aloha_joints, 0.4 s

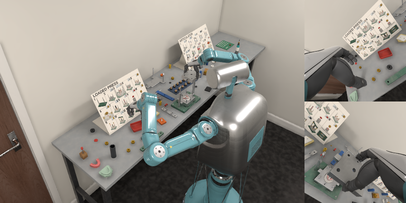R joints 96 59 -63 125 70 -95 60, 474 -246 255, 0 -1 -100, 100 0 0, 86, tips 15 -1 124, 24 100 126, 6 99 125. L joints 132 81 -93 124 86 -86 44, 431 351 296, 0 0 -100, -100 -1 0, 63, tips 15 -7 125, 21 -85 125, 4 -86 125. Torso joints 287. Base. Camera -404 1161 1388, 51 -57 -64, -75 -66 0
[2.308, 1.416, -1.617, 2.165, 1.507, -1.494, 0.762, 0.66, 0.015, -0.007, 0.125, 0.021, -0.085, 0.125, 0.004, -0.086, 0.125, 1.682, 1.035, -1.097, 2.181, 1.224, -1.659, 1.050, 0.89, 0.015, -0.001, 0.124, 0.024, 0.100, 0.126, 0.006, 0.099, 0.125, 0.287, 0.000, 0.000, 0.000]

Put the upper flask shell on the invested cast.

[2.307, 1.414, -1.619, 2.162, 1.505, -1.492, 0.762, 0.66, 0.015, -0.008, 0.125, 0.021, -0.086, 0.125, 0.004, -0.086, 0.125, 1.655, 1.041, -1.090, 2.301, 1.219, -1.689, 1.153, 0.74, 0.017, 0.044, 0.120, 0.023, 0.077, 0.128, 0.006, 0.077, 0.124, 0.287, 0.000, 0.000, 0.000]
